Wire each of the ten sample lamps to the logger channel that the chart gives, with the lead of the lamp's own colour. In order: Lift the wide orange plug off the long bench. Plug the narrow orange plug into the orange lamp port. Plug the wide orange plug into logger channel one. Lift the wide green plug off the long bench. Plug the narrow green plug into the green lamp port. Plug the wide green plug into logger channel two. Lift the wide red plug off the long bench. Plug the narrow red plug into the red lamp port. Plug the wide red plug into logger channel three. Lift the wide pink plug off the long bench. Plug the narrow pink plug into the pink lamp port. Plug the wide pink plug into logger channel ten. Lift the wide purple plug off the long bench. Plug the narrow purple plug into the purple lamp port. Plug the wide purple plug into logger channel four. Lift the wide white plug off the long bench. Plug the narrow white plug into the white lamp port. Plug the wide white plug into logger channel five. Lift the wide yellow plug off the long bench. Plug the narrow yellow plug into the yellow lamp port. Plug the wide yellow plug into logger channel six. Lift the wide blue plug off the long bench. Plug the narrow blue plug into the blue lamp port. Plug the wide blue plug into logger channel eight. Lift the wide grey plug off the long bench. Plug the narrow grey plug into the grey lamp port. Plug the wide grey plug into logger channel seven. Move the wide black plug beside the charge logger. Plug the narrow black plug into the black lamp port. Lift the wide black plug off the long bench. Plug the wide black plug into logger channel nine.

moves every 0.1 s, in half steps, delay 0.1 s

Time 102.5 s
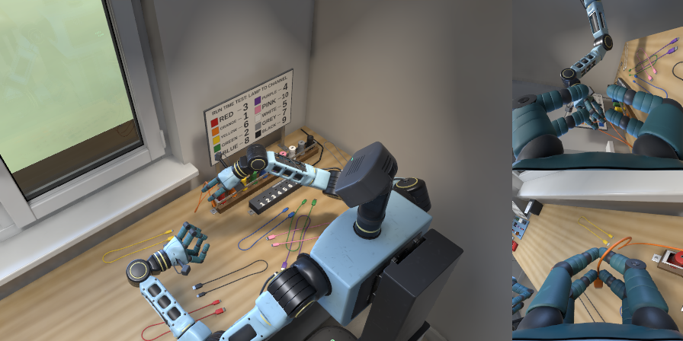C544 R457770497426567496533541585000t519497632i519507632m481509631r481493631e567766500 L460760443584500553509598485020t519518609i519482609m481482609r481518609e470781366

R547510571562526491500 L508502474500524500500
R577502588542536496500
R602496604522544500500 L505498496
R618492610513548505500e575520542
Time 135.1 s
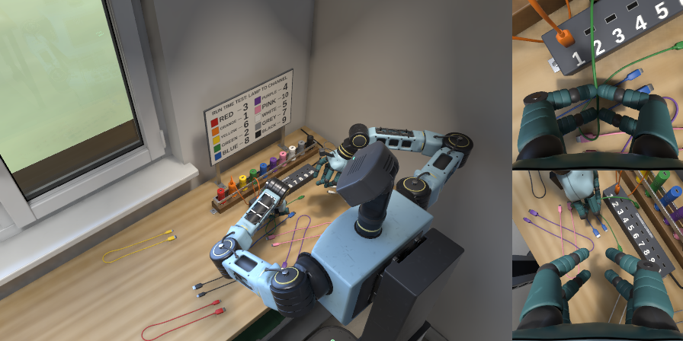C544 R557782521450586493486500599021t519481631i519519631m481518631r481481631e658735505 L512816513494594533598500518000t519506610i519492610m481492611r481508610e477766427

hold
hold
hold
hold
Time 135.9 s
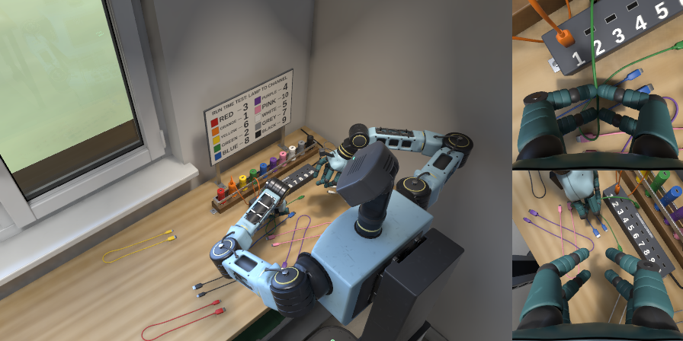C544 R557782521450586493486500599021t519481631i519519631m481518631r481481631e658735505 L512816513494594533598500518000t519506610i519492610m481493611r481508610e477765427

L502474495
L503464492505502502500
L506454493505502502500
L506446490507504501500
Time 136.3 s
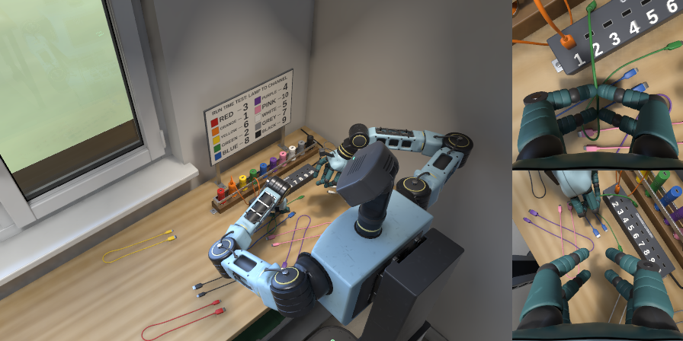C544 R557782521450586493486500599021t519481631i519519631m481518631r481481631e658735505 L512812512494593535599500517000t519506610i519492610m481493611r481508610e476765427

L507436486506508499500
L506430480504514500500
L507428472503520501500
L504428467500528500500e471470485
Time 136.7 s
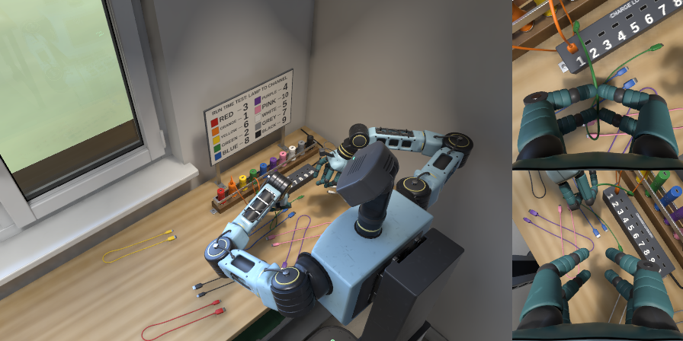C544 R557782521450586493485500599021t519481631i519519631m481518631r481481631e658735505 L513802510495592539599500512000t519506610i519492610m481493611r481508610e474762426

L501434460498536501500
L490442451496546500500
L478452444494552501500
L464466437492558502500
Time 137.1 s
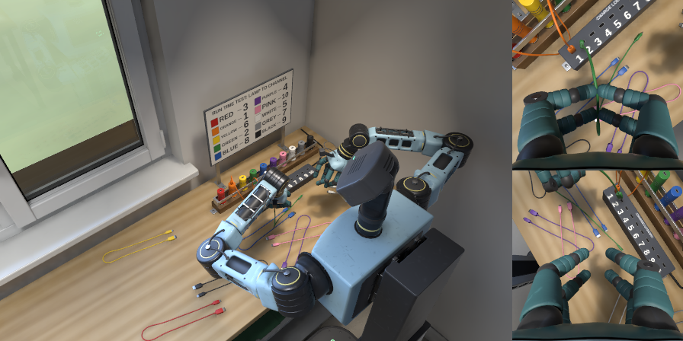C544 R557782521450586492485500599021t519481631i519519631m481518631r481481631e658734505 L513792504502592538600501493000t519506610i519492610m481493611r481508610e469758423

L450478435490562502500m500509493
L435492433488566503500
L422504433486566504500
L413516437486564504500
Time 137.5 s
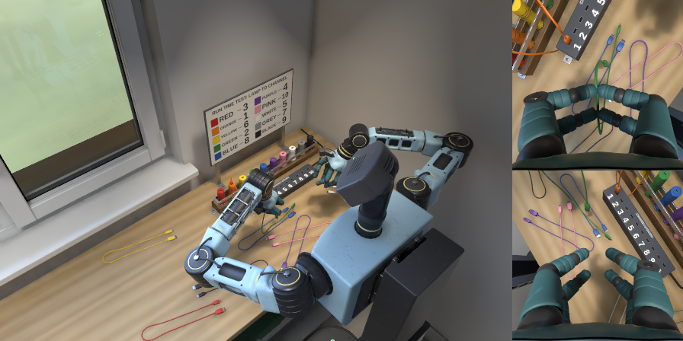C544 R557782521450586493485500599021t519481631i519519631m481518631r481481631e658734505 L505789494512594532592502461000t519506610i519492610m481493610r481508610e462756414

L408522442487558506500
L407528449487550506500
L409532457490540507500
L409536468490532507500
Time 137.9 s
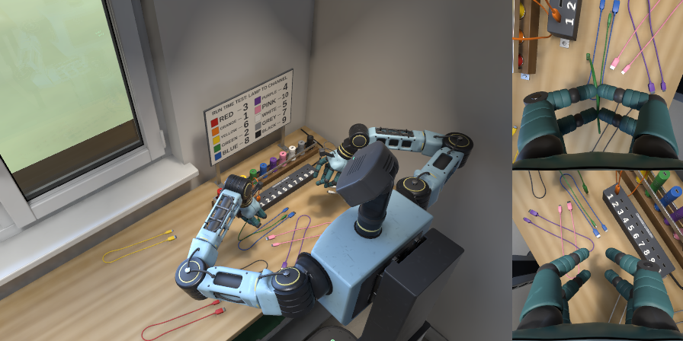C544 R557782521450586493486500599021t519481631i519519631m481518631r481481631e658734505 L491793486517596521575501434000t519506610i519492610m481493610r481508610e457755404

L412540478490524507500e491490480
L413544484490516507500e494494487
L413544490493512508500
L417544493494508510500
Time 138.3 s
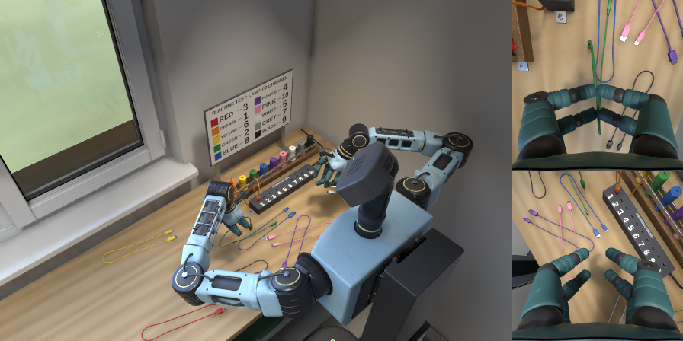C544 R557782521450586493486500599021t519481631i519519631m481518631r481481631e658735505 L477799482516598513566500425000t519506610i519492610m481493610r481508610e455754400

L423544492494506510500
L431546490494504510500
L438546492494504510500
L447546492494504510500
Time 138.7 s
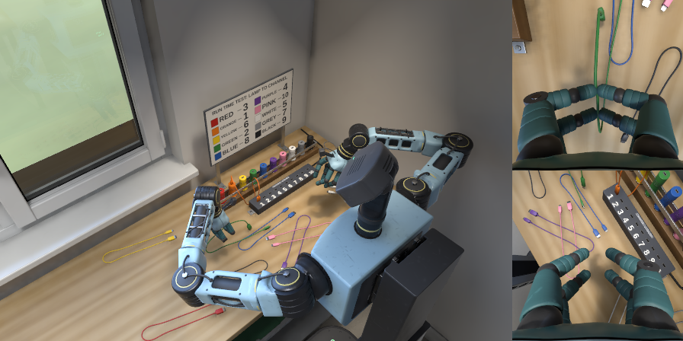C544 R557782521450586493486500599021t519481631i519519631m481518631r481481631e658735505 L465807482512599509563500422000t519506610i519492610m481493610r481508610e455754400

L454546491494502510500
L464546488494502510500
L468546489494500510500
L473544489494500510500
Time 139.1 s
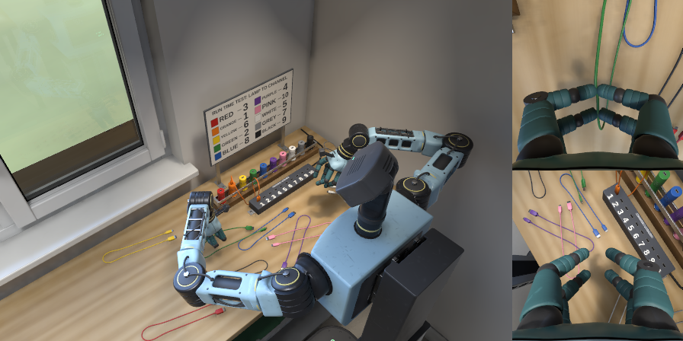C544 R557782521450586493486500599021t519481631i519519631m481518631r481481631e658735505 L458814481508600505562500422000t519506610i519492610m481493610r481508610e456756401

L473544489494500510500
L477540489495500509500
L478536491494500507500
L482530491496500506500
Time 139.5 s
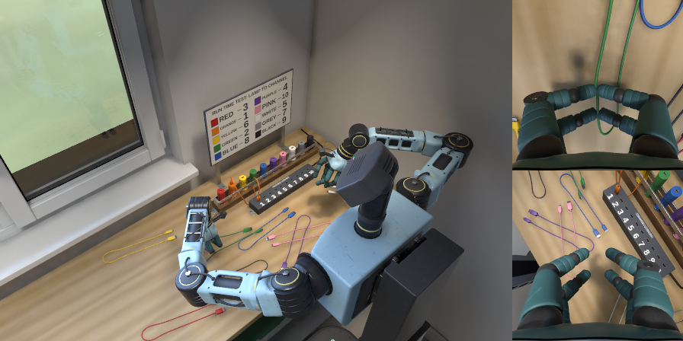C544 R557782521450586493486500599021t519481631i519519631m481518631r481481631e658735505 L453821479503600502562500421000t519506610i519492610m481493610r481508610e457758402

L486524493
L490516494
L494510496499500503500
hold
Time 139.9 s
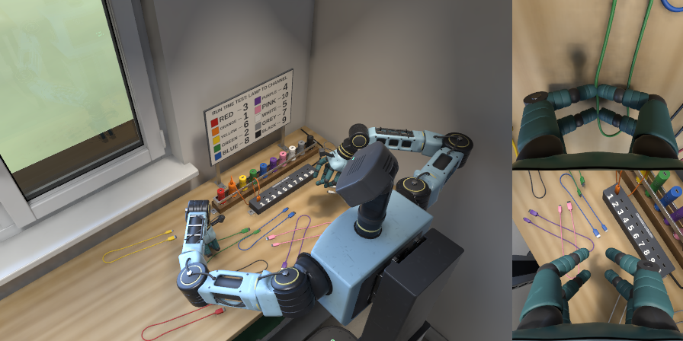C544 R557782521450586493486500599021t519481631i519519631m481518631r481481631e658735505 L451825478501600500562500422000t519506610i519492610m481493610r481508610e457759402

L499502498
hold
hold
hold
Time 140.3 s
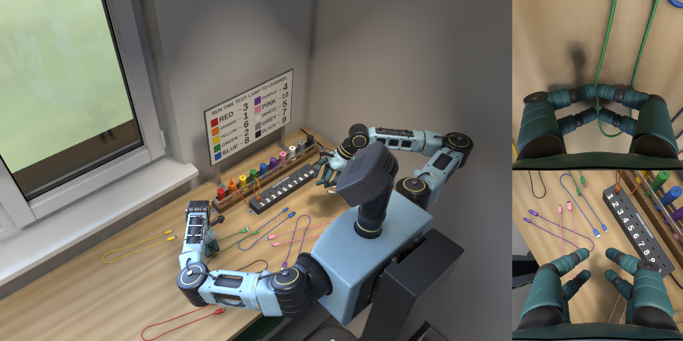C544 R557782521450586493486500599021t519481631i519519631m481518631r481481631e658735505 L451826478500600500562500422000t519506610i519492610m481493610r481508610e457759402

hold
hold
hold
hold
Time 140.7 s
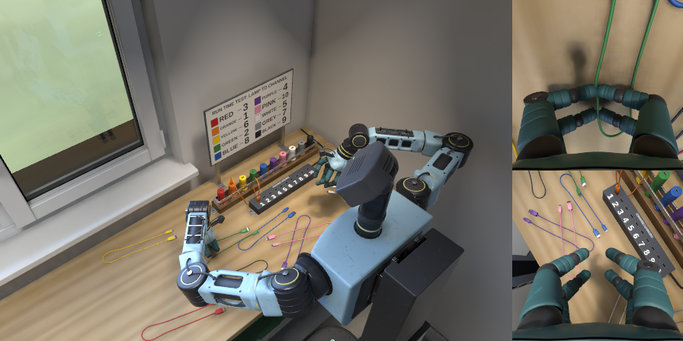C544 R557782521450586493486500599021t519481631i519519631m481518631r481481631e658735505 L451826478500600500562500422000t519506610i519492610m481493610r481508610e457759402

hold
hold
hold
hold
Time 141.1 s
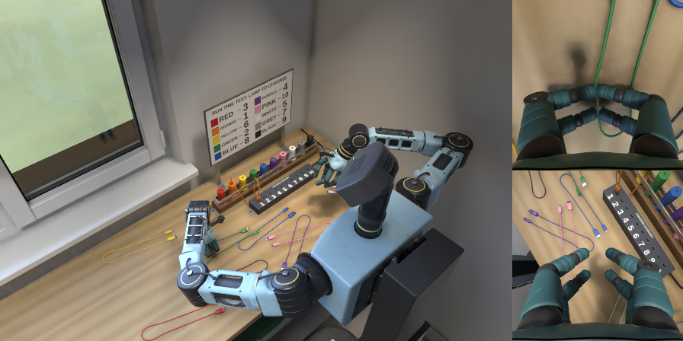C544 R557782521450586493486500599021t519481631i519519631m481518631r481481631e658735505 L451825478500600500562500422000t519506610i519492610m481493610r481508610e457759402

hold
hold
hold
hold
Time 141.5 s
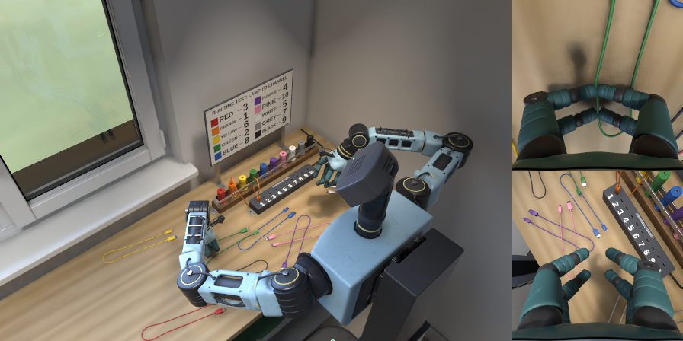C544 R557782521450586493486500599021t519481631i519519631m481518631r481481631e658735505 L451825478500600500562500422000t519506610i519492610m481493610r481508610e457759402

hold
hold
hold
hold
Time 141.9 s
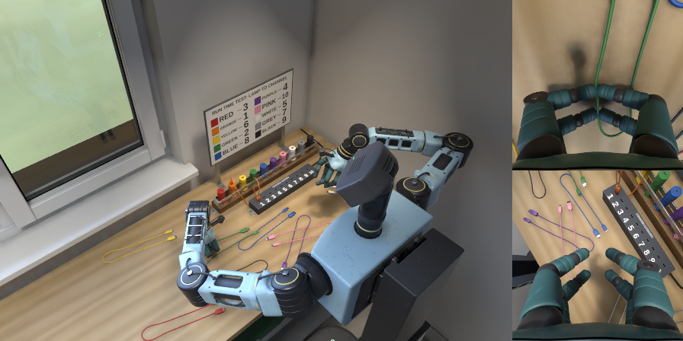C544 R557782521450586493486500599021t519481631i519519631m481518631r481481631e658735505 L451826478500600500562500422000t519506610i519492610m481493610r481508610e457759402

hold
hold
hold
hold
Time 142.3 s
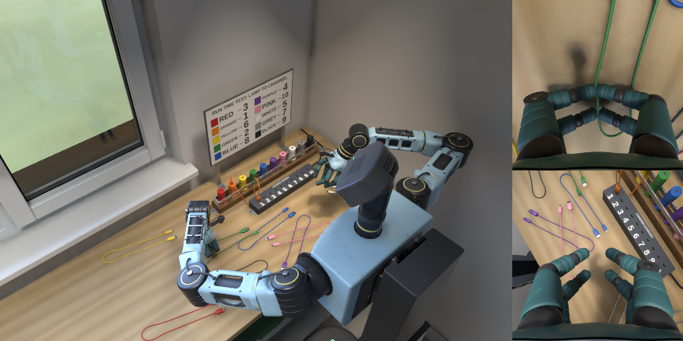C544 R557782521450586493486500599021t519481631i519519631m481518631r481481631e658735505 L451825478500600500562500422000t519506610i519492610m481493610r481508610e457759402

hold
hold
hold
hold
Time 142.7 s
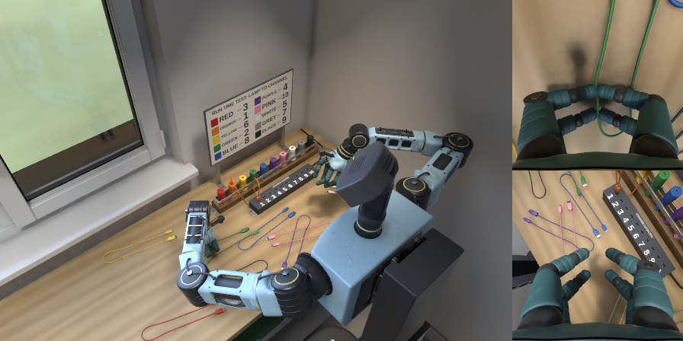C544 R557782521450586493486500599021t519481631i519519631m481518631r481481631e658735505 L451825478500600500562500422000t519506610i519492610m481493610r481508610e457759402

hold
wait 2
Lt500497497i500505496m500505495r500495495
Lt500505498i500497498m500497497r500503497
Lt500511499i500491500m500490499r500509499
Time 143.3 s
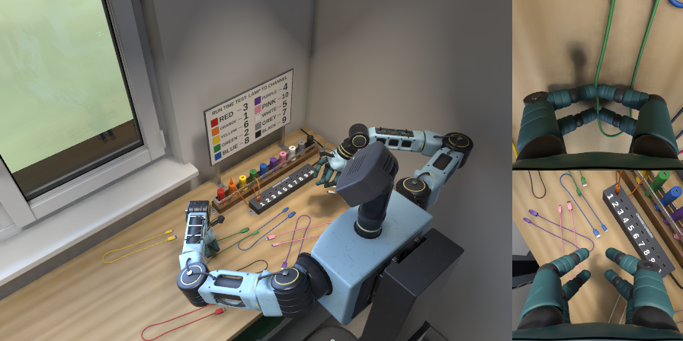C544 R557782521450586493486500599021t519481631i519519631m481518631r481481631e658735505 L451825478500600500562500422000t519506610i519492610m481493610r481508610e457759402

Lt500511500i500490500m500489500r500510500
Lt500509500i500491500
Lt500503500i500496500r500504500
Lm500499500
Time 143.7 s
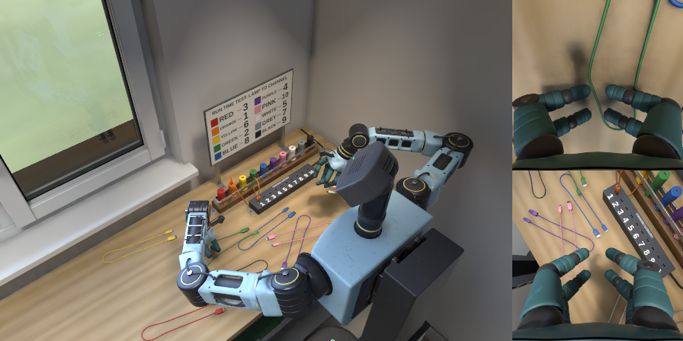C544 R557782521450586493486500599021t519481631i519519631m481518631r481481631e658735505 L451825478500600500562500422018t519517609i519483609m481483609r481517609e457759402

hold
hold
L501492497
L501484497
L502468499
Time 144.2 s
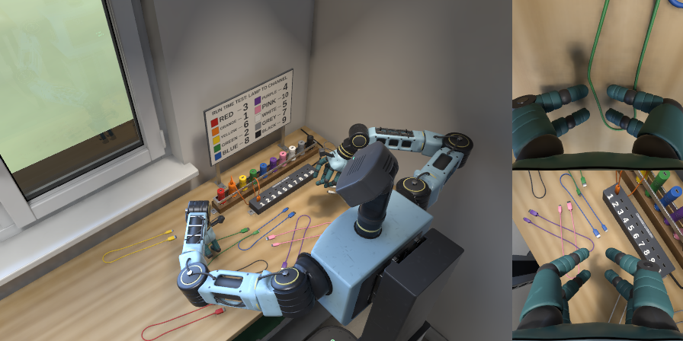C544 R557782521450586493486500599021t519481631i519519631m481518631r481481631e658735505 L451825478500600500562500422020t519518609i519482609m481482609r481518609e457759402

L504456500
L517454508500504500500
L535460517500506500500e500482518
L554470530500510500500
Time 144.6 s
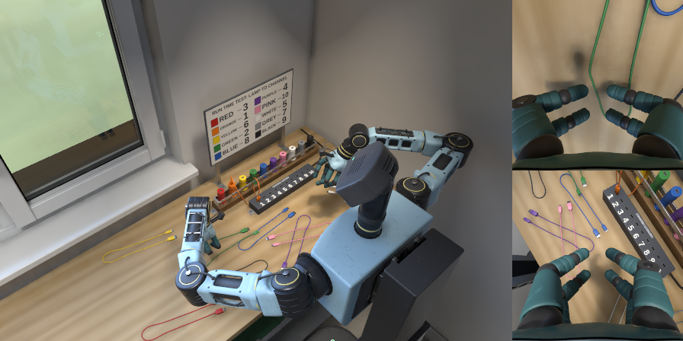C544 R557782521450586493486500599021t519481631i519519631m481518631r481481631e658735505 L451820479500600500562500421020t519518609i519482609m481482609r481518609e457757402

L571480542500514500500
L582488547500516500500
L588490549500516500500
L585492548500516500500
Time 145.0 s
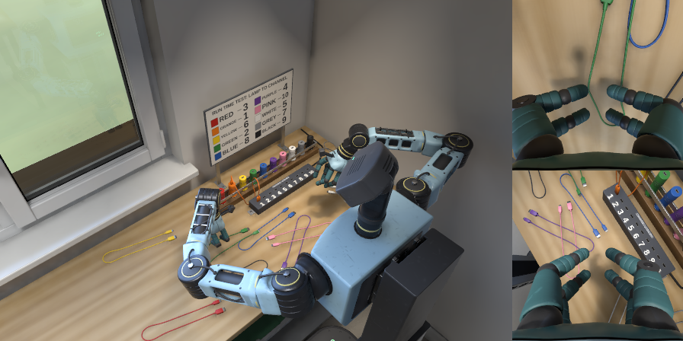C544 R557782521450586493486500599021t519481631i519519631m481518631r481481631e658735505 L461816484500600500556500417020t519518609i519482609m481482609r481518609e458756407

L580494544500516500500
L565494535500512500500
L550496525500508500500
L529496515502504499500
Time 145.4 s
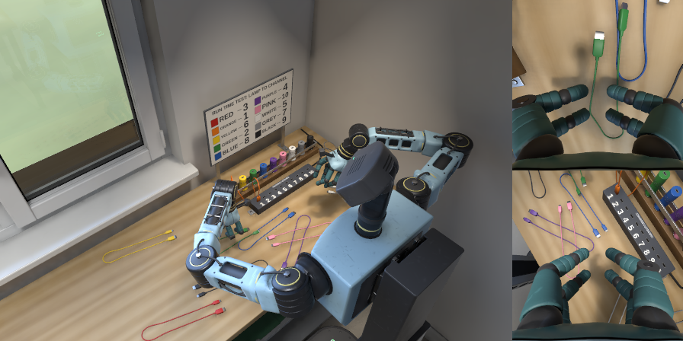C544 R557782521450586493486500599021t519481631i519519631m481518631r481481631e658735505 L474815492500600500549500413020t519518609i519482609m481482609r481518609e463757416

hold
L504498500502502499500
hold
hold
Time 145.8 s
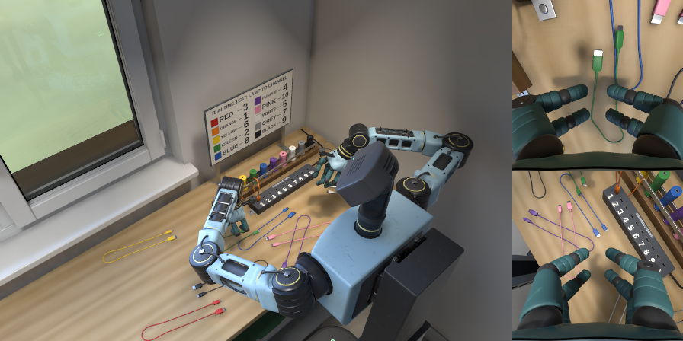C544 R557782521450586493486500599021t519481631i519519631m481518631r481481631e658735505 L477815494500600500548500412020t519518609i519482609m481482609r481518609e464757418

hold
L504508500500502500500
L511518504500504500500
L519534511500508500500
L525546515500512500500
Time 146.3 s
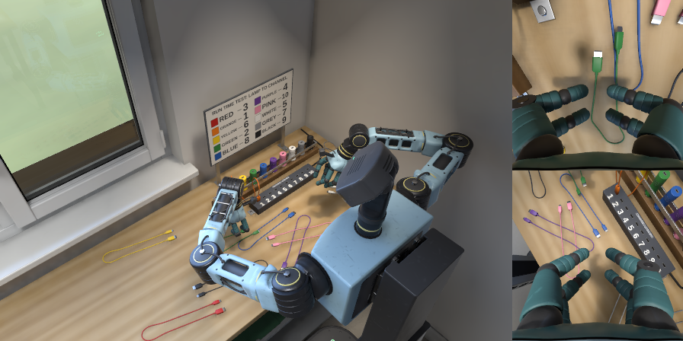C544 R557782521450586493486500599021t519481631i519519631m481518631r481481631e658735505 L478816494500600500547500412020t519518609i519482609m481482609r481518609e465757418

L522548514
L518546509500508500500
L511540504
L504534500
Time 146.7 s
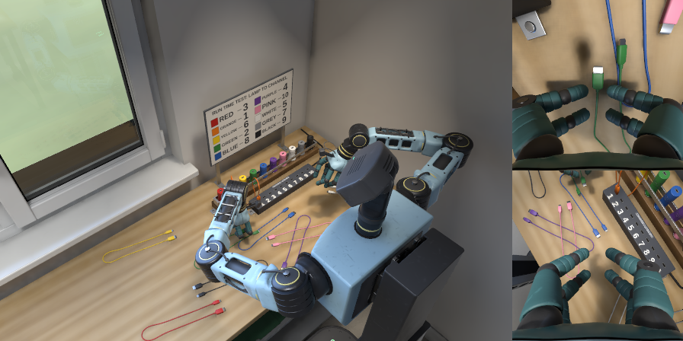C544 R557782521450586493486500599021t519481631i519519631m481518631r481481631e658735505 L481823496500600499542499409020t519518609i519482609m481482609r481518609e468760421

L502524499
L501516497e502498504
L501508497e500498500
Le500498500
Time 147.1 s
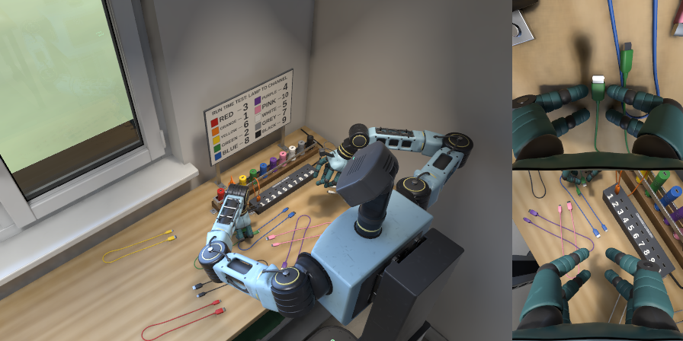C544 R557782521450586493486500599021t519481631i519519631m481518631r481481631e658735505 L482828497500600499541499409020t519518609i519482609m481482609r481518609e470762422

hold
Lt500495500i500505500m500505500r500495500
hold
hold
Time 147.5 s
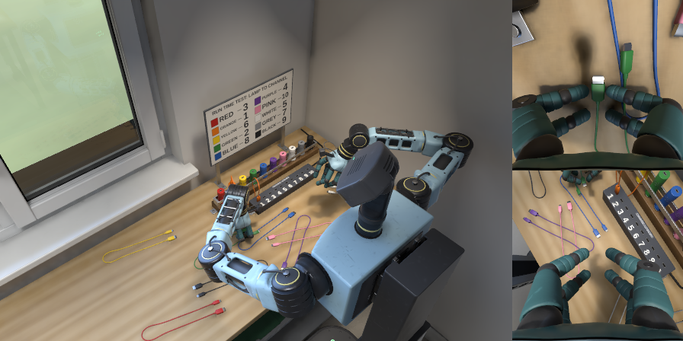C544 R557782521450586493486500599021t519481631i519519631m481518631r481481631e658735505 L482828497500600500541500409016t519516609i519484608m481484609r481517609e469761422

Lt500496501i500504501m500504501r500496501
Lt500501501i500499501m500504501r500496501
Lm500504500r500495500
Lm500505500r500495500
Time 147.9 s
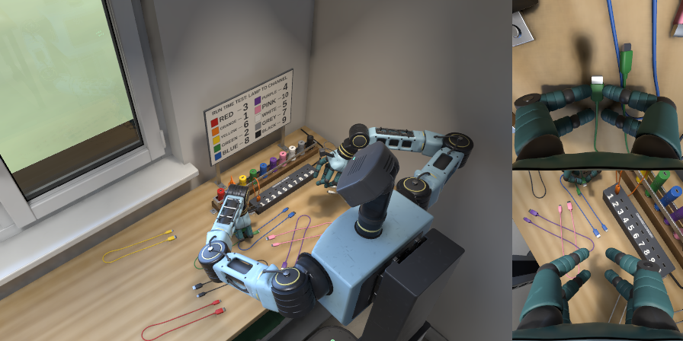C544 R557782521450586493486500599021t519481631i519519631m481518631r481481631e658735505 L482828497500600500541500409011t519513609i519486609m481489609r481512609e469761422

Lm500505500r500495500
Lm500505500r500495500
Lm500505500r500495500
Lm500505500r500495500
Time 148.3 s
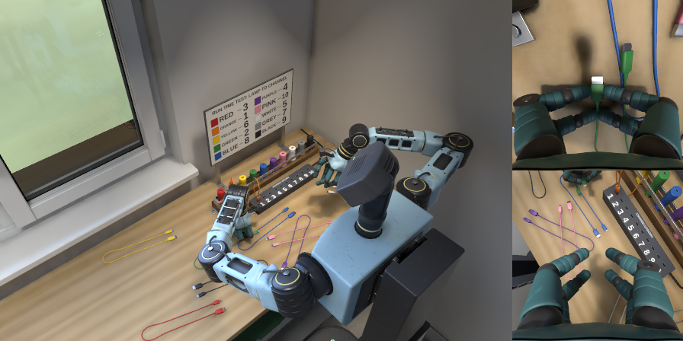C544 R557782521450586493486500599021t519481631i519519631m481518631r481481631e658735505 L482828497500600500541500409013t519514609i519485609m481493609r481507609e469761422

Lm500501500r500495500
Lt500498499i500502499m500502498r500497498
Lt500497498i500505497m500505496r500495496
hold
L499498498r500496497
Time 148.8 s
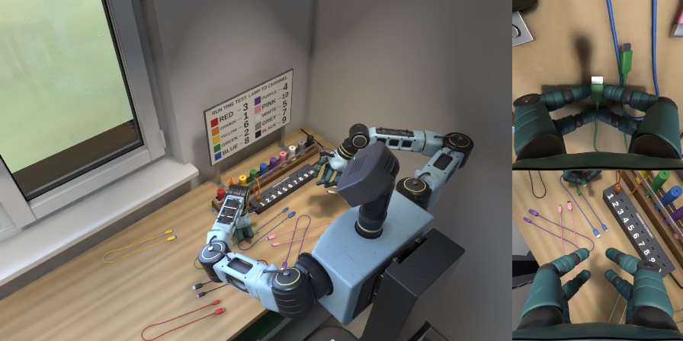C544 R557782521450586493486500599021t519481631i519519631m481518631r481481631e658735505 L482828497500600500541500409012t519513609i519486609m481493609r481507609e469761422

L499490498
L499476498
L501464497
L500462496
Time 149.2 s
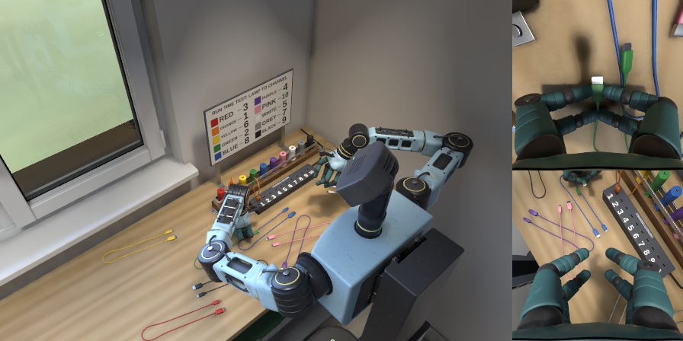C544 R557782521450586493486500599021t519481631i519519631m481518631r481481631e658735505 L482827497500600499541499409010t519513608i519487608m481493609r481507609e469761422

L500468496
hold
hold
hold
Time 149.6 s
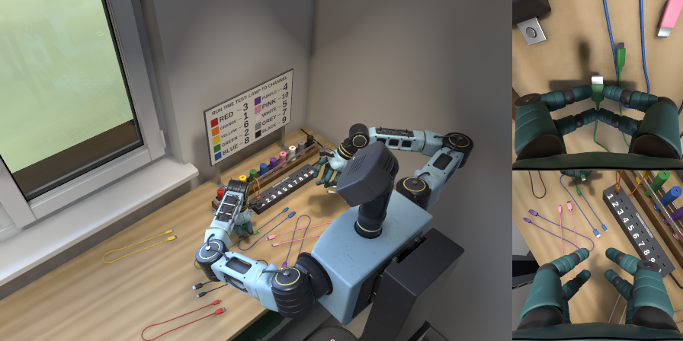C544 R557782521450586493486500599021t519481631i519519631m481518631r481481631e658735505 L482822497500600500541500409010t519513608i519487608m481493609r481507609e468759422

hold
L501494497502500499500
L499490498503500496500
L499482498506500493500
L501474497506500488500
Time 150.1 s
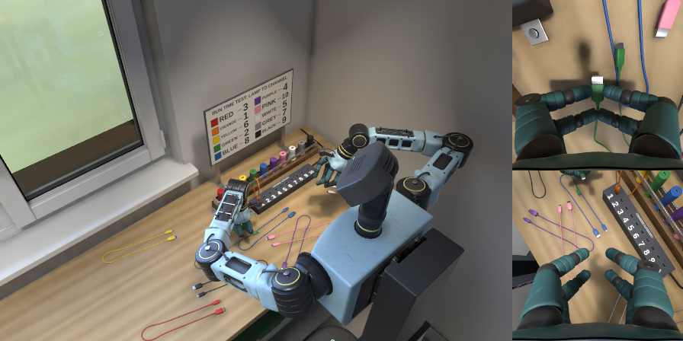C544 R557782521450586493486500599021t519481631i519519631m481518631r481481631e658735505 L482821497500600500541500409010t519513608i519487608m481493609r481507609e468759421

L501462497509500482500
L501452497511500477500
L501440497514500469500
L501430497516500464500
